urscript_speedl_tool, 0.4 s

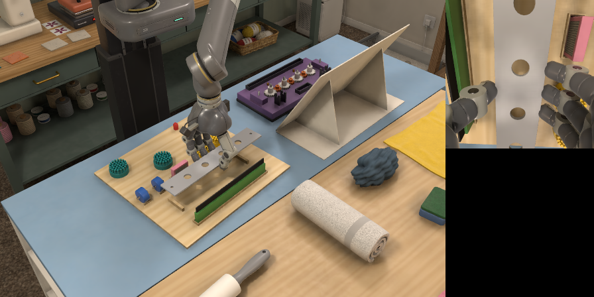R -61 867 1015, 0 100 -1, -71 1 70, 52, tips 0 -39 175, 30 37 178, 0 36 178, -30 36 178. Base. Camera 1808, -3 64 77, 100 4 0

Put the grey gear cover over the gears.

speedl(in_tool([-0.228, 0.054, -0.041, 0.00, 0.01, 0.04]), a=5)
rq_move(192)
set_thumb([0.000, 0.000, 0.000])
set_index([0.000, 0.000, 0.000])
set_middle([0.000, 0.000, 0.000])
set_ring([0.000, 0.000, 0.000])
set_base([0.000, 0.000, 0.000])
